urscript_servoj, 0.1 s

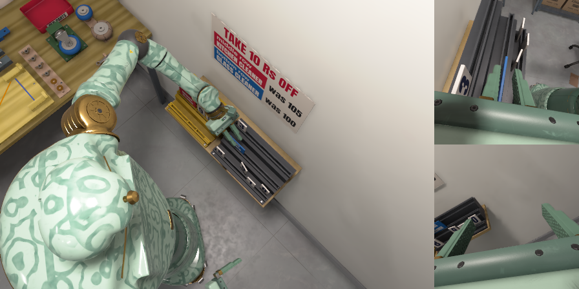R joints -30 48 -26 126 111 28 94, 326 -219 220, 90 32 -29, 28 -94 -18, 110. L joints 47 63 -91 93 -46 19 -92, 415 247 148, 38 -66 -64, -87 -50 0, 21. Torso joints 544. Base. Camera 250 -129 1373, 7 29 -95, 97 -23 0
servoj([-0.5194, 0.8428, -0.4561, 2.1906, 1.9308, 0.4817, 1.6486]) # right
rq_move(0) # right
servoj([0.8214, 1.0930, -1.5851, 1.6217, -0.8056, 0.3251, -1.6141]) # left
rq_move(207) # left
set_torso([0.544])
set_base([0.000, 0.000, 0.0000])

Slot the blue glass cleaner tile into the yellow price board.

servoj([0.7749, 1.0741, -1.5501, 1.5921, -0.7877, 0.3075, -1.6457]) # left
set_base([0.000, 0.000, 0.0001])
